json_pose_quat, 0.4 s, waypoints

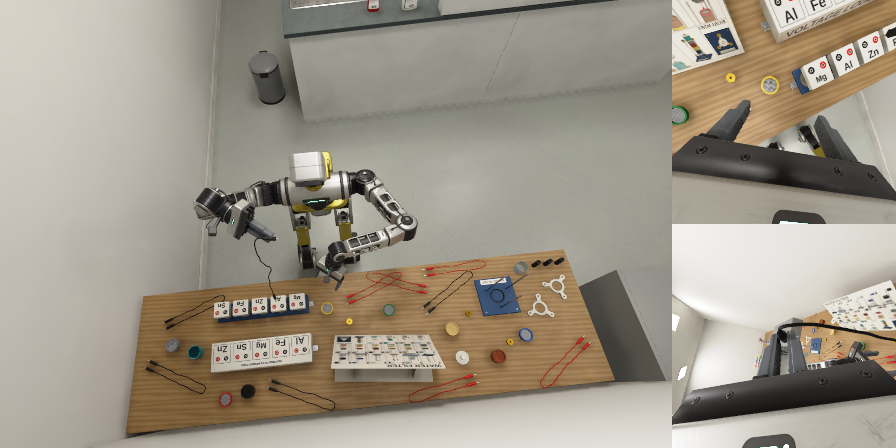R 430 -129 1508, 58 79 -20, 35 -47 -81, 11. L 448 7 1025, 26 -29 -92, -62 -78 7, 90. Base. Camera 861 76 2467, -42 0 -91, 11 99 -5
{"right": {"position": [0.430, -0.129, 1.508], "rotation": [0.516, -0.776, 0.016, -0.363], "gripper": 0.011}, "left": {"position": [0.448, 0.007, 1.025], "rotation": [0.098, 0.927, -0.318, 0.172], "gripper": 0.090}, "base": [0.000, 0.000, 0.000]}

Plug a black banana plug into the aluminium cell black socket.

{"right": {"rotation": [0.516, -0.775, 0.015, -0.364], "gripper": 0.000}, "left": {"position": [0.409, -0.111, 1.043], "rotation": [0.182, 0.794, -0.505, 0.286]}}
